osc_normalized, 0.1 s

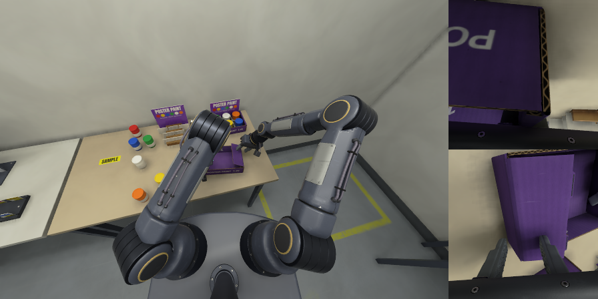R 530 -116 86, 16 42 -90, -3 91 42, 44. L 518 108 26, 66 4 -75, -5 100 1, 9. Base. Head -1 55. Camera 44 -3 787, 57 -1 -82, -2 -100 0

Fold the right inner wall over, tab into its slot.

[0.000, 0.000, 0.000, 0.000, 0.000, 0.000, 0.21, 0.000, 0.000, 0.000, 0.000, 0.000, 0.000, 1.00, 0.000, 0.000, 0.000, 0.000, 0.000]
